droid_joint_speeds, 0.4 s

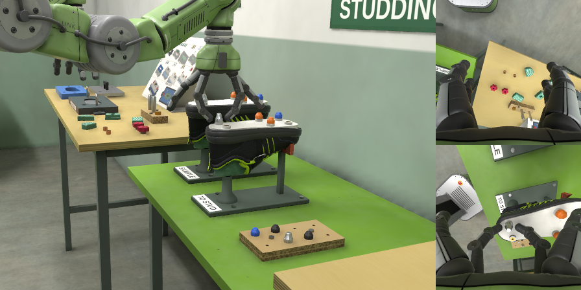R joints -5 2 61 52 115 154 151, 547 -156 959, 0 0 -100, 85 -52 0, 126, tips 18 -99 131, 18 104 128, -18 20 147, -18 -20 147. L joints 21 -9 82 45 105 165 -6, 484 351 1005, 0 0 -100, 0 100 0, 126, tips 18 74 147, 18 -74 147, -18 -74 147, -18 74 147. Torso joints 739. Base. Camera -193 -936 1159, 67 70 -24, 73 -69 2

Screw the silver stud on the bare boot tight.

[-0.02, -0.14, 0.23, -0.14, 0.10, -0.12, -0.97, 0.00, 0.000, 0.000, 0.000, 0.000, 0.000, 0.000, 0.000, 0.000, 0.000, 0.000, 0.000, 0.000, 0.00, 0.01, -0.01, 0.00, 0.00, 0.00, 0.00, 0.00, 0.000, 0.000, 0.000, 0.000, 0.000, 0.000, 0.000, 0.000, 0.000, 0.000, 0.000, 0.000, 0.000, 0.000, 0.000, 0.000]
